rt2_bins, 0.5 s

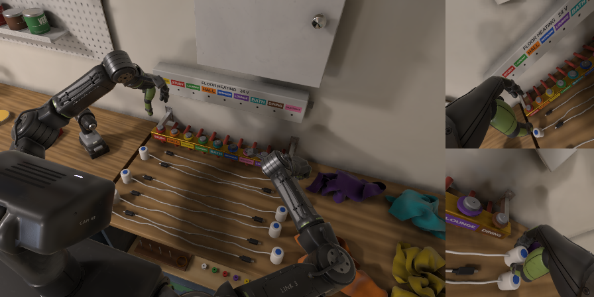R 614 -331 77, 7 -20 -98, 91 -39 14, 28, tips 15 24 124, 24 67 125, 7 67 125, -10 40 59, -21 40 53. L 595 150 285, 3 3 -100, -100 8 -2, 62, tips 15 -8 124, 24 -84 126, 6 -86 125, -10 -40 66, -21 -39 60. Base. Camera -59 -299 875, 66 22 -72, 33 -94 1

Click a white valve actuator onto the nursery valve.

0 132 184 165 127 126 188 220 128 128 128 128 128 128 128 128 128 128 129 126 128 129 127 127 152 68 137 116 99 199 129 116 126 127 134 127 128 135 126 128 128 127 128 128 127 128 128 128
